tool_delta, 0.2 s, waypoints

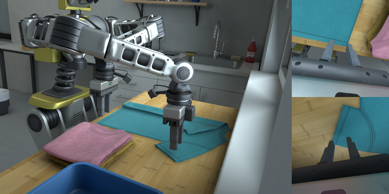R 108 340 638, 5 100 -2, 41 0 91, 33. L -131 339 845, 0 100 0, -41 0 -91, 32. Base. Camera 386, 2 31 95, 100 -6 0

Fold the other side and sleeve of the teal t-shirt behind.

R499503514500500500500 L497504516500500500500 B500500500
